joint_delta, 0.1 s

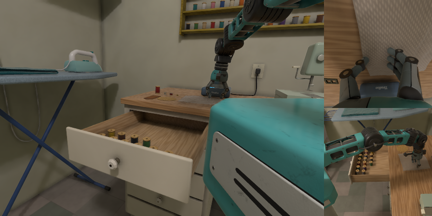R joints 14 78 34 -5 62 -70, 707 -159 814, 11 1 -99, 50 86 7, 39, tips 0 -28 121, 19 26 123, 0 26 123, -19 26 123. Camera -28 276 936, 95 -21 -24, -21 -98 4

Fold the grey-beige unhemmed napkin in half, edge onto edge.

R500503500500497499501t500500500i500500500m500500500r500500500
